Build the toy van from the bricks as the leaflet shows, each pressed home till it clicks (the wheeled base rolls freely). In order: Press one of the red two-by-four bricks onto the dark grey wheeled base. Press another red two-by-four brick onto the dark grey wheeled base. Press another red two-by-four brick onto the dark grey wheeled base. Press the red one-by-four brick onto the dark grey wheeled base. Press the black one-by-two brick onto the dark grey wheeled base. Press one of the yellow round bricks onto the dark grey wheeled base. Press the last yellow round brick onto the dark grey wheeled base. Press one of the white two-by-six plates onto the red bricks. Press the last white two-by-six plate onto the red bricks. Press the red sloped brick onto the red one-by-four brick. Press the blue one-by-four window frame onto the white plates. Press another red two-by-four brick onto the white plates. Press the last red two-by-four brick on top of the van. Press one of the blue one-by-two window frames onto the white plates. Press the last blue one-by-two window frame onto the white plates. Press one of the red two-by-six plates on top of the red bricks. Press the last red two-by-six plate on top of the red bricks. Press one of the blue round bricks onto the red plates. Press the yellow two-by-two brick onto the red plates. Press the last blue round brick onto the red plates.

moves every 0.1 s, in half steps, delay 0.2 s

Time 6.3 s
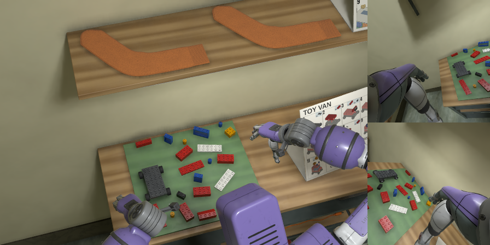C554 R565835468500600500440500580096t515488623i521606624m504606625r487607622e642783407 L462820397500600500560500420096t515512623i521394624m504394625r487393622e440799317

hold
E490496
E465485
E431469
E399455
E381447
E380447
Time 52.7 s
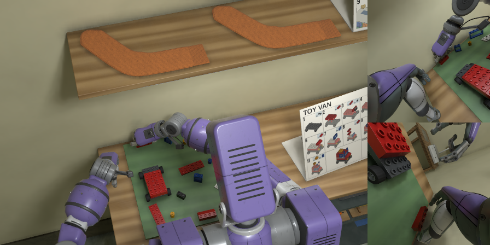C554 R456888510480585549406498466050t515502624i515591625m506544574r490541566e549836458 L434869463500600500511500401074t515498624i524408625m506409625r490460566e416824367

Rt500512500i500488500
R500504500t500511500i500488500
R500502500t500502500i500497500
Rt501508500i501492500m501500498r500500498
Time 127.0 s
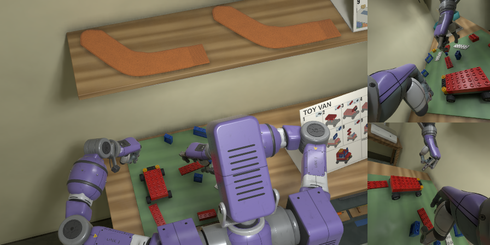C554 R512874472499600501416498554029t516515609i516575608m506543574r490540567e612825466 L449869480503600502429504430000t521456580i518454624m506456574r490460566e421827393

R591554493500506500500t500503498i500499500m499500500e589514451 L493500509
R566556496500504500500t501511493i501494498m500500498r500500498e559518461
R538548498t501517493i502487495m501500497r500500497
R515532498501502498500t500498500i499503501m501500501r500500501
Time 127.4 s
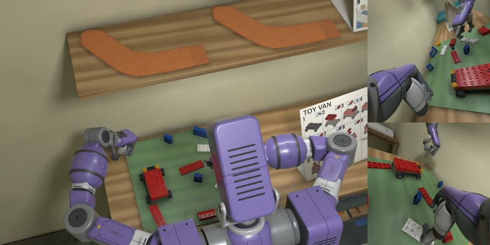C554 R532884471498600501418498558024t516518608i517572607m506543574r490540566e629828457 L446869485500600499431500428000t521456580i518454624m506456574r490460566e422827396

Rt500494502i499508503m500500502
Rt500491502i498510503
hold
R500502500
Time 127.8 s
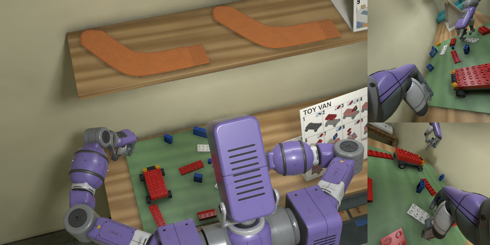C554 R535889471499600502419498559022t516521607i517573608m506543574r490540566e631830456 L446869485500600500431500428000t521456580i518454624m506456574r490460566e422827396

R499516502498500501500
R500530500
R500528500
R500516500
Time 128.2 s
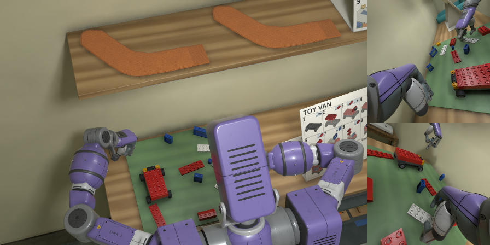C554 R535892471498600500419498559024t516520606i516575608m506543574r490540566e631831455 L446869485500600500431500428000t521456580i518454624m506456574r490460566e422827396

hold
hold
hold
Rt501505500i501494500
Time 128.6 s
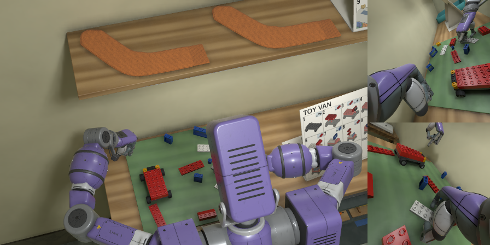C554 R535894471498600500419498559024t516520606i516575608m506543574r490540566e630832455 L446869484500600500431500428000t521456580i518454624m506456574r490460566e422827396

Rt501510500i501489500
Rt501510500i502489500
Rt500508500i500495500
Rt499497499i500498498
Rt500500498i501495497m500500498r500500498
